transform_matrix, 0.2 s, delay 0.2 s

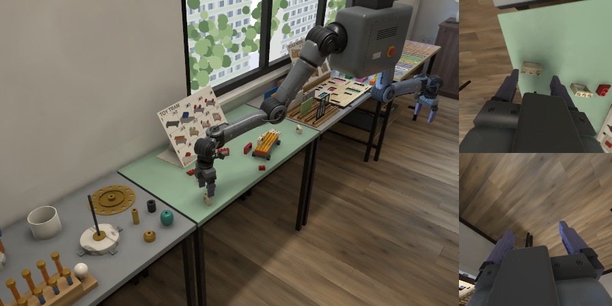R -57 -600 76, 0 0 -100, -97 26 0, 94. L 88 789 71, 0 0 -100, 100 -5 0, 67. Base. Camera -1009 1433 1080, 69 -48 -54, -57 -82 0
right matrix: -0.260 -0.966 0.001 -0.057 -0.966 0.260 0.001 -0.600 -0.001 -0.001 -1.000 0.076; gripper: 0.094
left matrix: 0.050 0.999 -0.002 0.088 0.999 -0.050 0.001 0.789 0.001 -0.002 -1.000 0.071; gripper: 0.067
base: 0.000 0.000 0.000

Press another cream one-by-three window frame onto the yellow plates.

right matrix: -0.260 -0.966 0.002 -0.056 -0.966 0.260 -0.001 -0.603 0.000 -0.002 -1.000 0.077
left matrix: 0.050 0.999 -0.001 0.090 0.999 -0.050 -0.001 0.786 -0.001 -0.001 -1.000 0.070
base: -0.005 0.008 0.000
